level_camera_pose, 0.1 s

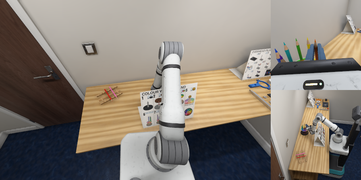R 316 614 670, 68 -1 74, 74 0 -68, 10. Base. Camera 784, 0 78 62, 100 0 0
R579654417568499574574500432010 B500500500

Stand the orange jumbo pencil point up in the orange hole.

R579654417568499574574500432020
